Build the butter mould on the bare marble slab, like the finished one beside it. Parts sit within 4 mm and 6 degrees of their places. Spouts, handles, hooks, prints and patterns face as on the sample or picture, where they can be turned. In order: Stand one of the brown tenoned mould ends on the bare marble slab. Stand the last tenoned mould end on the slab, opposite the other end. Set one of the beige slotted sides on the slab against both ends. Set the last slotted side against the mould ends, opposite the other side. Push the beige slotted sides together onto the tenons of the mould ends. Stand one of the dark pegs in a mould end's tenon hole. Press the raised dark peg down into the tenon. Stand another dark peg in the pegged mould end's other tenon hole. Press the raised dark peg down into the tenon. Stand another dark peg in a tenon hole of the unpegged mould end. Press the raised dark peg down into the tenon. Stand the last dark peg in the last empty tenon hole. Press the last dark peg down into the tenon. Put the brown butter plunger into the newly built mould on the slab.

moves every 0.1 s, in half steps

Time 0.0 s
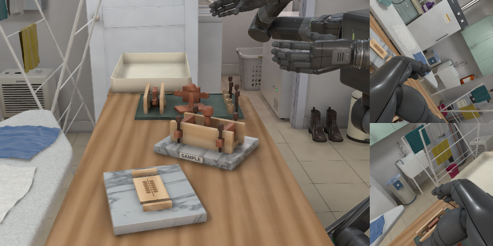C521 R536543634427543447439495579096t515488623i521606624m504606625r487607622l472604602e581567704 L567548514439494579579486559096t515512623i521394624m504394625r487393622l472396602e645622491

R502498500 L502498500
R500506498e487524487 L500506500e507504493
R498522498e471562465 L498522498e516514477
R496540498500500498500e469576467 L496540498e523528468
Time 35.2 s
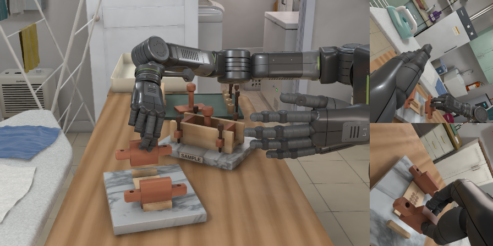C521 R481602485474595482529489405011t515531624i524557626m506558625r490542556l478541551e539576566 L546558429442494581581486556028t555396574i526359601m505347602r483355597l460377585e630627393

hold
hold
hold
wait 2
R502498506
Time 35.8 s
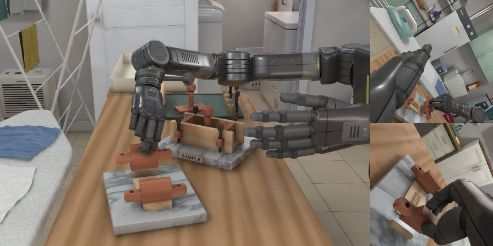C521 R481603485474595481529489405011t515531624i524557626m506558625r490542556l478541551e539577566 L546558429442494581581486556028t555396574i526359601m505347602r483355597l460377585e630627393

hold
hold
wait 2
R502502501499502498500
R502506501499504498500
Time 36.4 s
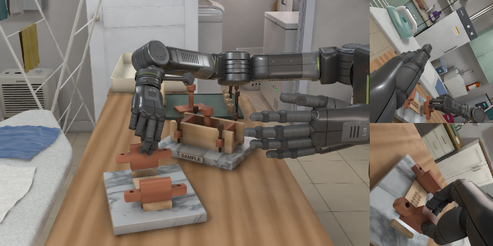C521 R481603485474595481529489405011t515531624i524557626m506558625r490542556l478541551e539577567 L546558429442494581581486556028t555396574i526359601m505347602r483355597l460377585e630627393

R502510501501504496500
R502510501501504498500
R502510501
R502510501500502500500
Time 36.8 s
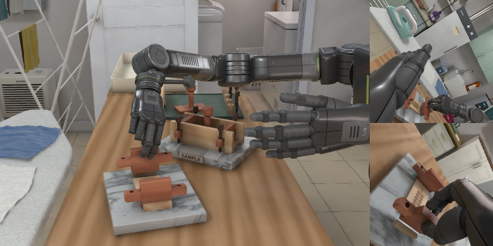C521 R481606485475595483526489404011t515531624i524557626m506558625r490542556l478541551e539578567 L546558429442494581581486556028t555396574i526359601m505347602r483355597l460377585e630627393

R503510503
R502510501
R502508501
R502508499
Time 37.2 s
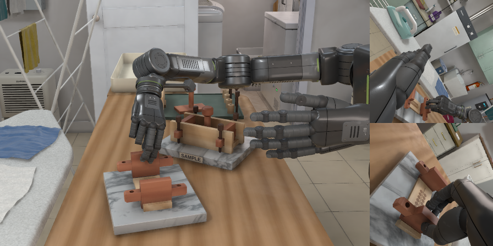C521 R481608485475595483526489404011t515531624i524557626m506558625r490542556l478541551e539579567 L546558429442494581581486556028t555396574i526359601m505347602r483355597l460377585e630627393

R502506499
R502506499
hold
hold
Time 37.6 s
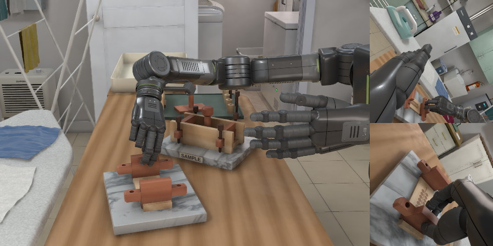C521 R481610485475595483526489404011t515531624i524557626m506558625r490542556l478541551e539580567 L546558429442494581581486556028t555396574i526359601m505347602r483355597l460377585e630627393

hold
Rt501511497i499493497m500496498r500501500
Rt500503499i500498499m500499499r500501500
Rt500499500i500501500m500501500r500499500
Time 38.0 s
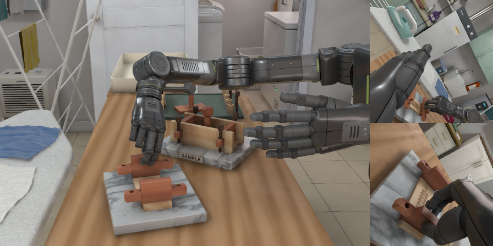C521 R481610485475595483526489404013t515530624i524557626m506558625r490543556l478541551e539580567 L546558429442494581581486556028t555396574i526359601m505347602r483355597l460377585e630627393

Rt500499500i500502500m500501500r500499500
Rt500499500i499502500m500502500
Rt500498500i500503500m500503500
Rt500494500i500508500m500507500r500500502l500499501
